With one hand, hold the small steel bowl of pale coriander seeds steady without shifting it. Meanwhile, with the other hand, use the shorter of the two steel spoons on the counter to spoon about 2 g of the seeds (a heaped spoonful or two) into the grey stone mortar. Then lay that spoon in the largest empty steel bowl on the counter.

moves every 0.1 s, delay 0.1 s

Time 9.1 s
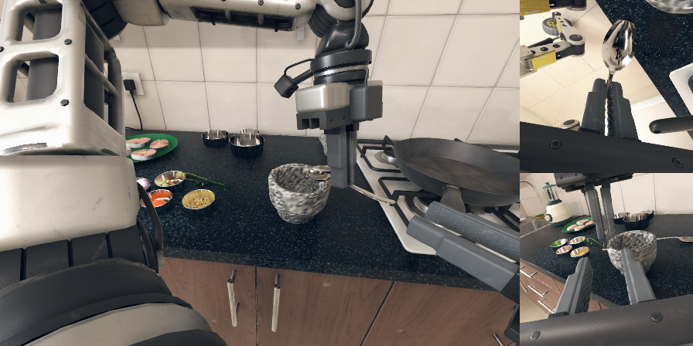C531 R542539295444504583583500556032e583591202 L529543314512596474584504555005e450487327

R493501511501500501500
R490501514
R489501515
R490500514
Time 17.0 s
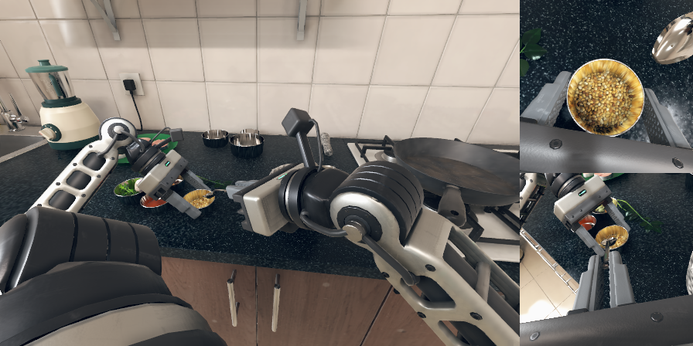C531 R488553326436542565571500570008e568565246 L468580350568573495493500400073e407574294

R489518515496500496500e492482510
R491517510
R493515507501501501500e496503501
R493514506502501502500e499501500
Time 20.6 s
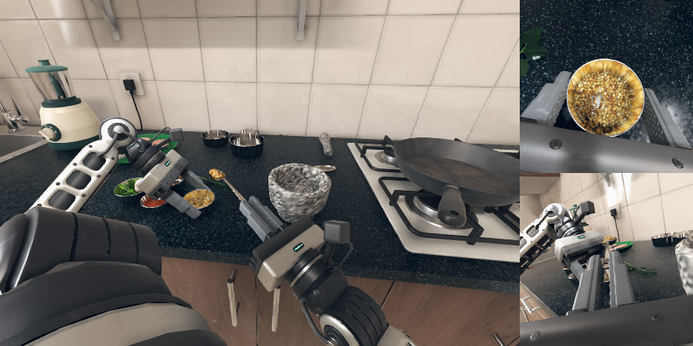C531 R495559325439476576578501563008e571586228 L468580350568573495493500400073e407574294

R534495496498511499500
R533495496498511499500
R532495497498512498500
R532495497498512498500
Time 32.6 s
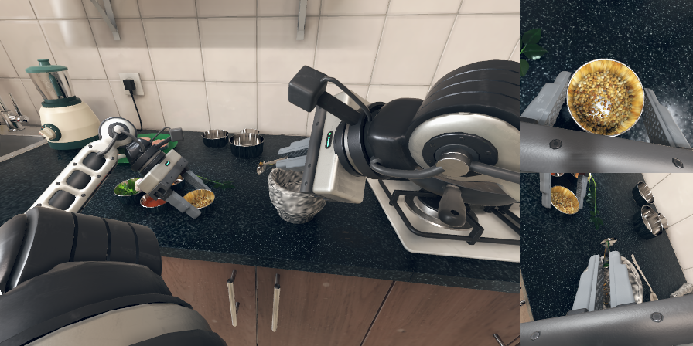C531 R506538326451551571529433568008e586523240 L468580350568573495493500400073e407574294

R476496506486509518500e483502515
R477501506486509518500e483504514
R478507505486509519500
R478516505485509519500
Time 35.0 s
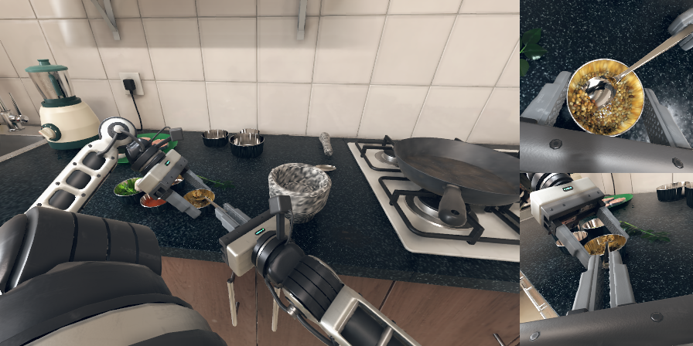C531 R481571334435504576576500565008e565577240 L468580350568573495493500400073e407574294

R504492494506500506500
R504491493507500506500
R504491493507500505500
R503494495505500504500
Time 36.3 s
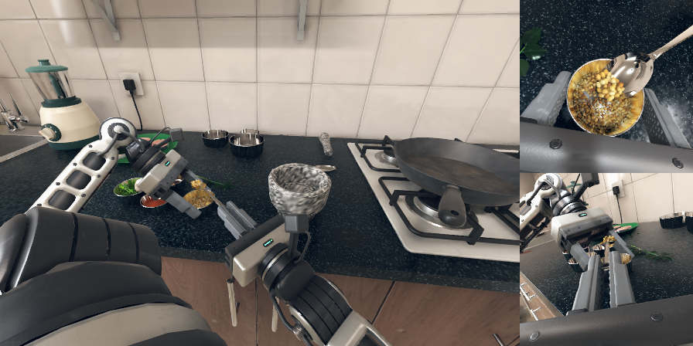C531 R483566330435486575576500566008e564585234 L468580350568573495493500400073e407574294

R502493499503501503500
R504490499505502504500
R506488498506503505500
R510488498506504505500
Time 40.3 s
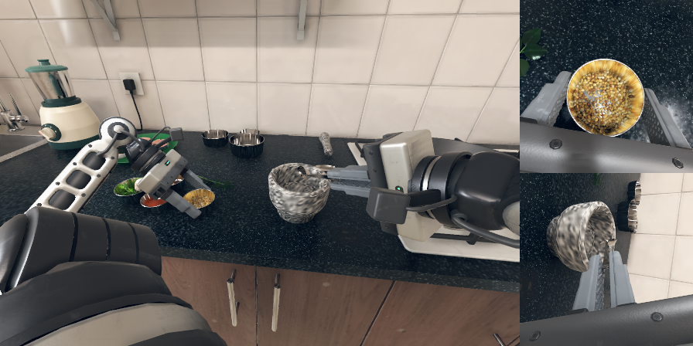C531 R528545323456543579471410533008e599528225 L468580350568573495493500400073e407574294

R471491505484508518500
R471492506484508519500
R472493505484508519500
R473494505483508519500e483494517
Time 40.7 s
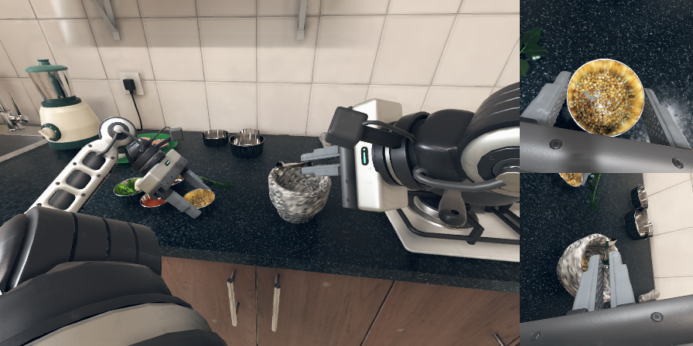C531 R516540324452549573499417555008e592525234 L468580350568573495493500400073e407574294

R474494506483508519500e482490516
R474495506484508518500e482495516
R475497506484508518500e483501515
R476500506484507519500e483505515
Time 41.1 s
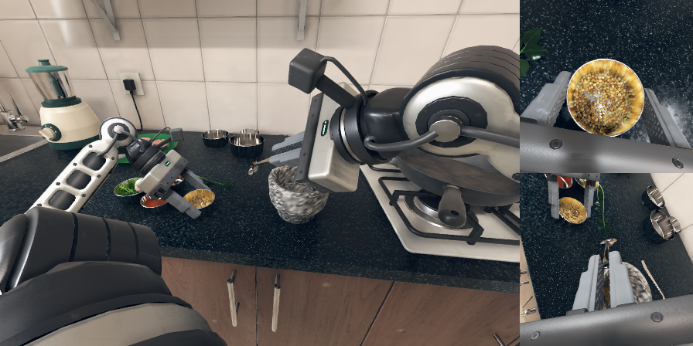C531 R505538327446553566527437573008e585523241 L468580350568573495493500400073e407574294

R476507506484507519500
R476515506484508519500
R477525506484508518500
R478532505485507517500
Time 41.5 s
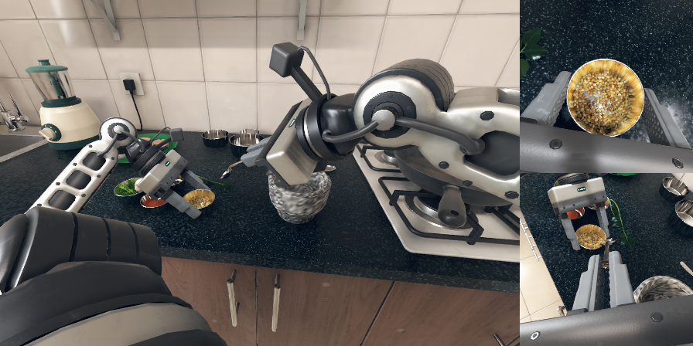C531 R493542330438552559552471580008e576529248 L468580350568573495493500400073e407574294

R480536505487506515500
R482535505489506512500
R486528505493504507500
R488521504497502503500
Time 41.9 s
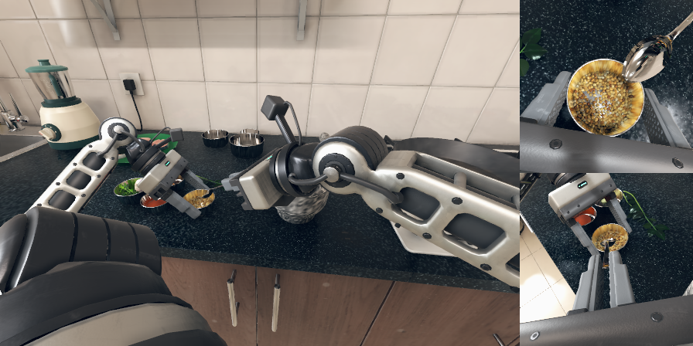C531 R484557332433549555563498578008e572539251 L468580350568573495493500400073e407574294

R491517504
R491516504501501501500
R492513503504502504500
R492512501506502508500
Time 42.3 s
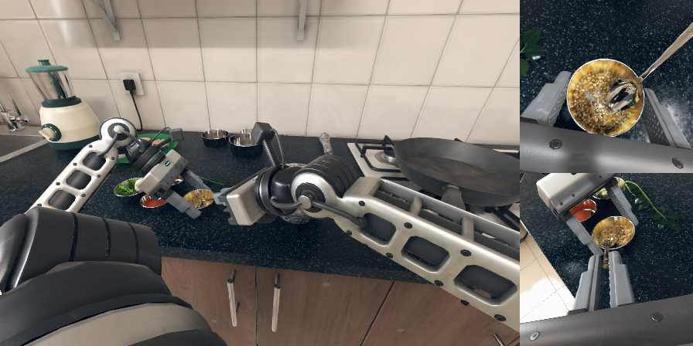C531 R481563334433548556564500577008e569541252 L468580350568573495493500400073e407574294

R496513499509502511500
R499515497511502513500
R501514496512502514500
R502512496512501513500
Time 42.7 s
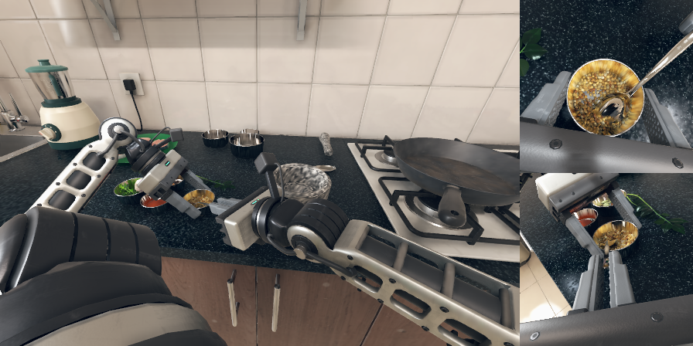C531 R479569334429530563566500575008e571553249 L468580350568573495493500400073e407574294

R502507497510500511500
R503501499507499508500
R504496501506499506500
R506494501505499506500
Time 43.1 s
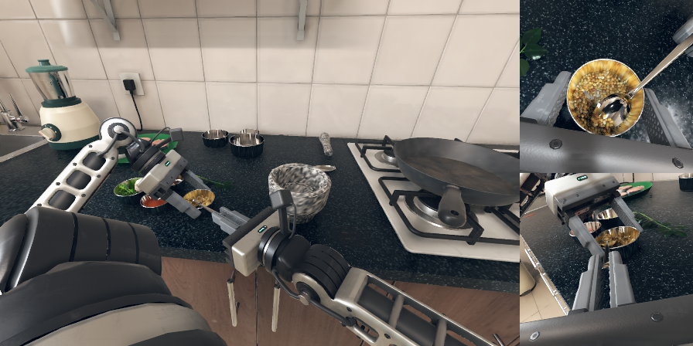C531 R480572332426508566566500575008e571564245 L468580350568573495493500400073e407574294

R508492499505499506500
R509492499505499506500
R509491498506500506500
R508491498506500506500
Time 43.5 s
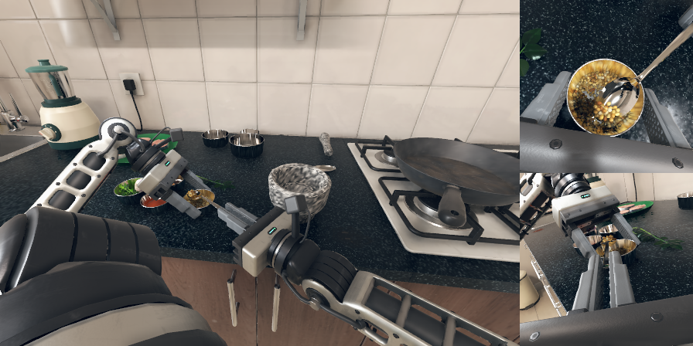C531 R483568332424495565565500576008e574560245 L468580350568573495493500400073e407574294

R506493498504500505500
R504495499502500503500
R502498499501500502500
hold
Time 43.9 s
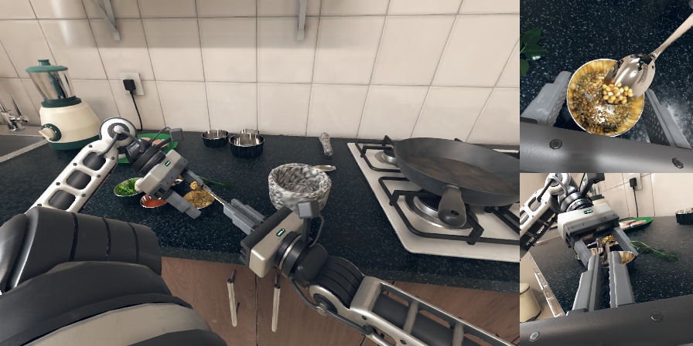C531 R486566331425487565566500576008e575561244 L468580350568573495493500400073e407574294

hold
hold
hold
hold
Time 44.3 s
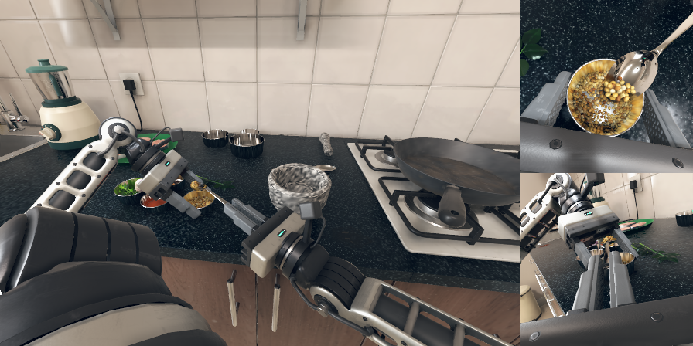C531 R486566331425487565566500576008e575561244 L468580350568573495493500400073e407574294

R500498500501500501500
R501496499502500502500
R502493499504501503500
R504490499505502505500
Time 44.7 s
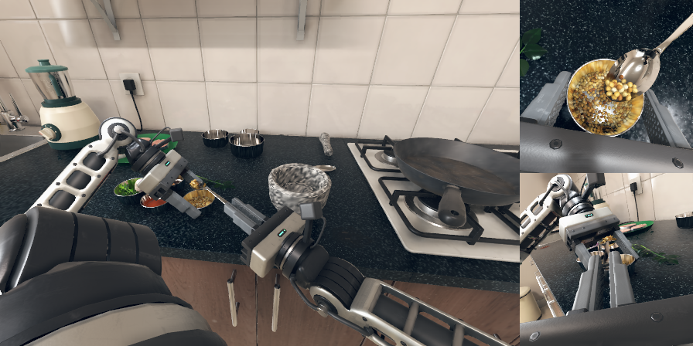C531 R486565331425485565566500576008e575561244 L468580350568573495493500400073e407574294

R507488498505503506500
R511487497505505506500
R520490495504508505500
R528493493502510503500
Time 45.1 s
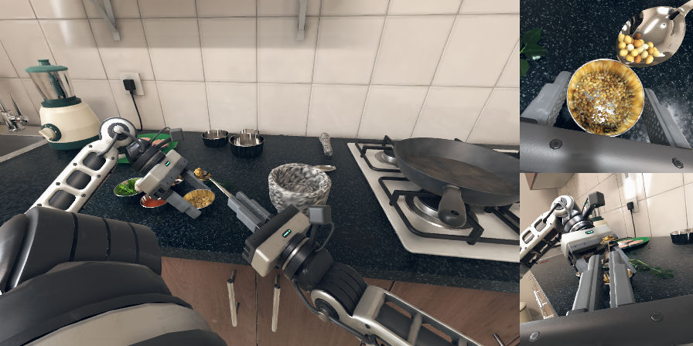C531 R489560330430475567569500572008e575567240 L468580350568573495493500400073e407574294

R533495492501512501500
R533495492500512500500
R532496492499512499500
R532496493499513499500e458549465
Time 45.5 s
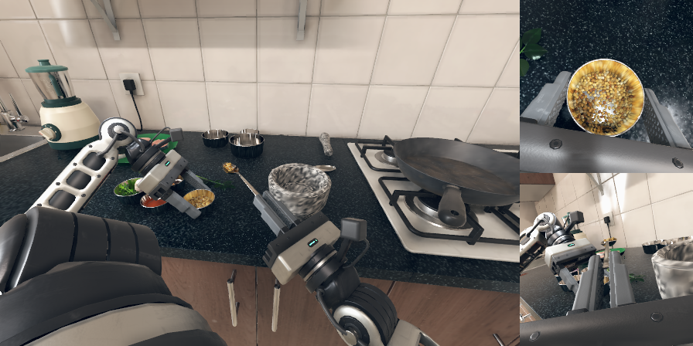C531 R502558327443472577580501560008e575584227 L468580350568573495493500400073e407574294

R533496493498513499500e456538471
R533496494497513498500e459527479
R532496495495513498500e463518485
R531495496494513496500e474510492
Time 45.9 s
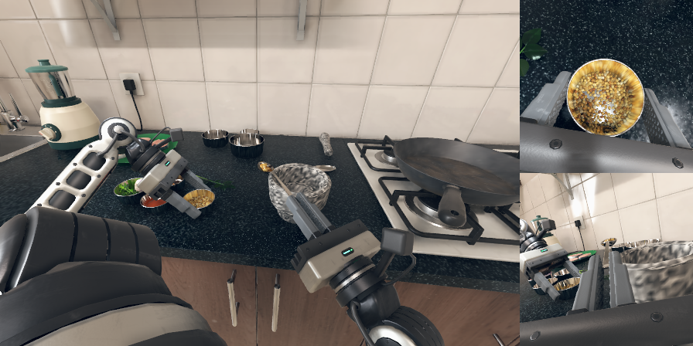C531 R516556324457476587590500544008e557601214 L468580350568573495493500400073e407574294

R527497497496510491500
R521499498498507485500
R513501500500503479500
R506502500501499474500
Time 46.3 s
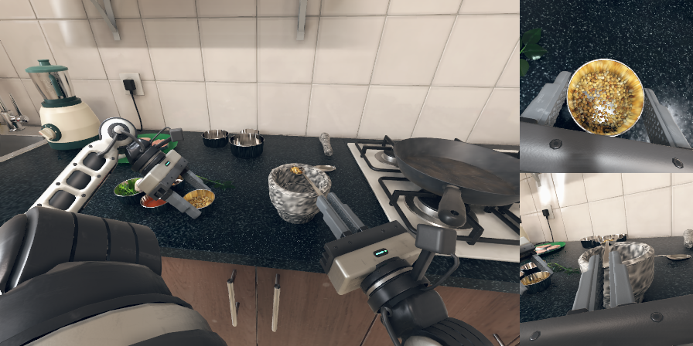C531 R527555323469486594595490530008e553603212 L468580350568573495493500400073e407574294

R503503501502496473500
R502502501502495473500
R502501502503494471500
R502500502504493469500
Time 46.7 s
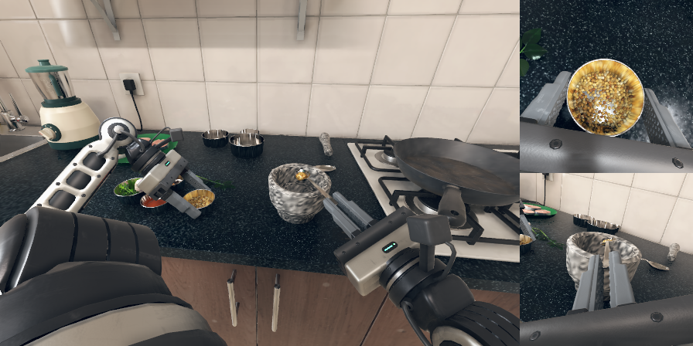C531 R529556323462498593582454533008e570596214 L468580350568573495493500400073e407574294

R503498502504492469500
R503497502504491469500
R502496502504491469500
R502496502504491469500
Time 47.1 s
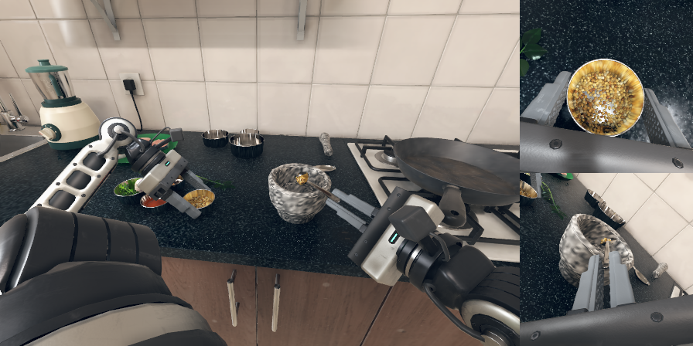C531 R530555324454512588549420536008e588578218 L468580350568573495493500400073e407574294

R500496501504491469500
R500497501504491469500e515453510
R498497501504491469500
R498497501504491471500
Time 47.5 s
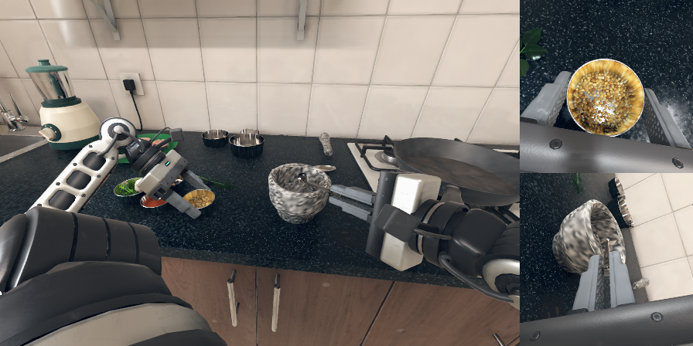C531 R531554325453531582496406534008e598554223 L468580350568573495493500400073e407574294

R497498501503493477500
R499498501502496485500
R499499500501498493500
R499500500
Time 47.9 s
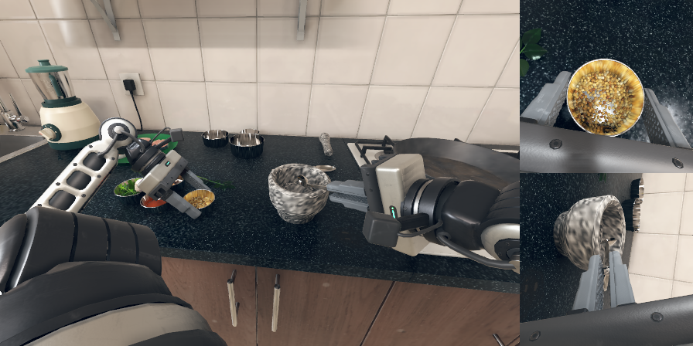C531 R530553325456541580467410528008e598546226 L468580350568573495493500400073e407575294

hold
R500499500501500500500
hold
R500500500500500500500
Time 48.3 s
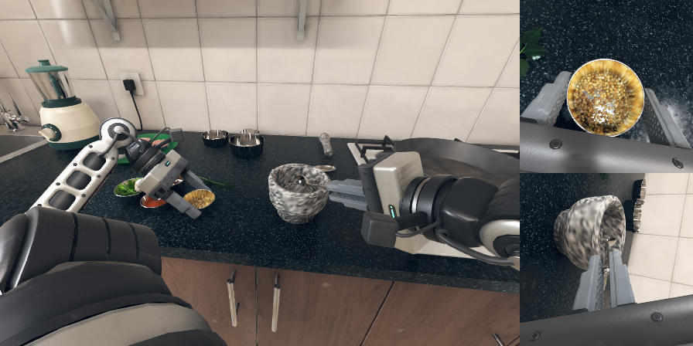C531 R530553325456542580465410528008e598545226 L468580350568573495493500400073e407575294

hold
L500500500500500500522
R500496498
R501490496
R502480494499501502500
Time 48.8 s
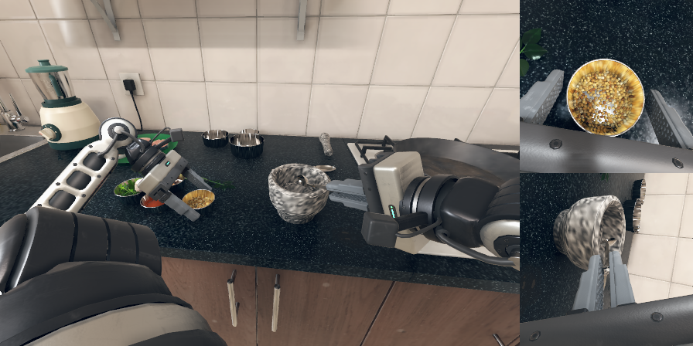C531 R530552325456542580465411528008e598545226 L468580350568573495493500400095e407575294

R502474493497501506500
R500478496492502514500 L499497500
R499484501488504522500 L499492500
R498489503486504526500 L498485500
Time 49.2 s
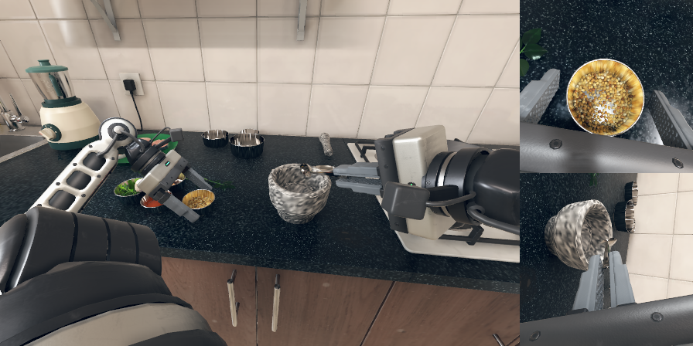C531 R530543323452542577479409536008e599541226 L468579350568573495493500400095e407574294

R498491503485504527500 L500478500501501501500
R498492503485505528500 L510472497501505501500
R499493503486505527500 L522469494500510501500
R499494502486505527500 L531468492500514501500
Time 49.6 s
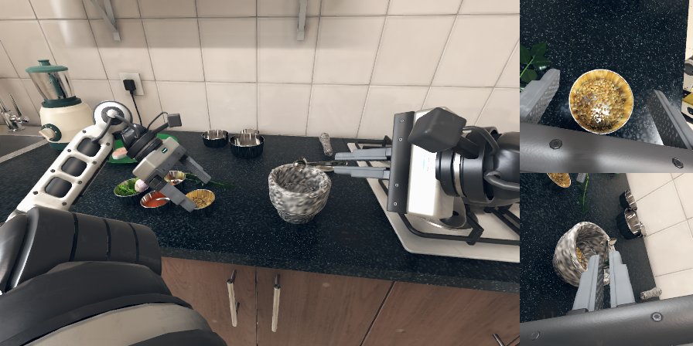C531 R530539324443538573513417554008e597545227 L469571349567574494490501400095e407571299

R499495502485504527500 L536468490501516502460
R498496502485504527500 L538469490501516502460
R498497502485505527500 L538469490501516501460
R497498501486505527500 L537469491500516501477
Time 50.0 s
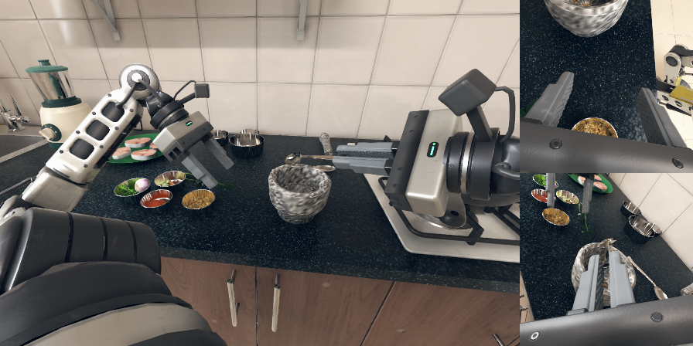C531 R529537325433527569550447569008e595552228 L485555345561576478466501406055e412556319

R497499500486505527500 L537469491500516501500
R497500500486504525500 L538469491501516501500
R497500500488503522500 L537469490501516501500
R497500500491503516500 L534471491501515501500
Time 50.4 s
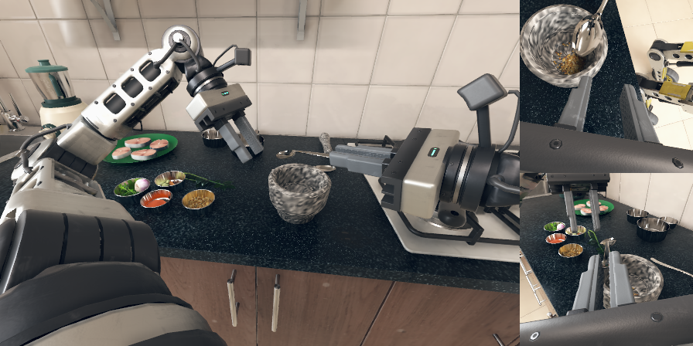C531 R528536325430515569568485572008e594558227 L501542341552578465444500417032e422537332

R498500499494502510500 L530474493501513501500
R499501499497501505500 L523481494500510501500
R500501500 L515488496500506500500
L506495499
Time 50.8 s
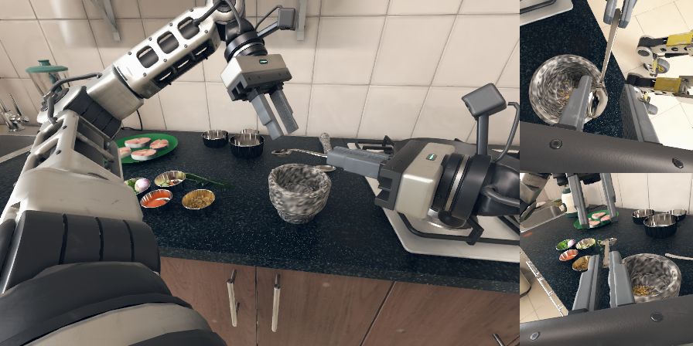C531 R527537325430511570571501571008e594559226 L513532338544579457430499429032e431524337

hold
L500500500500500500500
L500500500
hold
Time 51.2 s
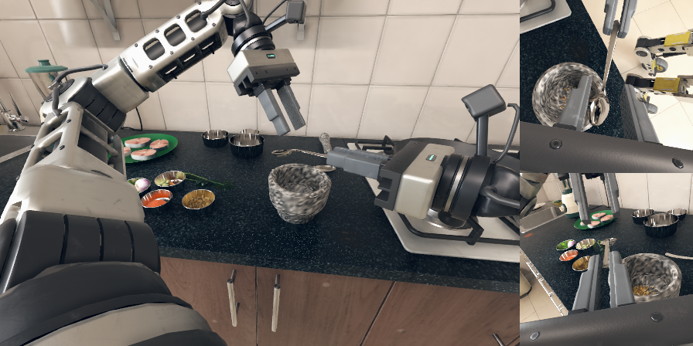C531 R527537325430511570571500571008e594559226 L514531338543579456429500429032e432523338

L501503499
L503506497
L506511494
L507514492
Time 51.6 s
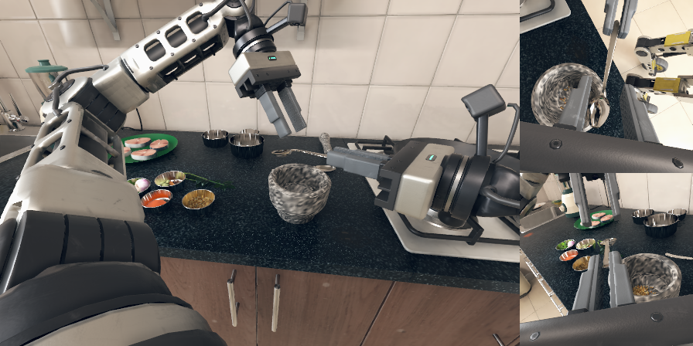C531 R527536325430511570571500571008e594559226 L515533337543579456429500429032e432524337

L508515492
L508514492
L506510494
L503506497
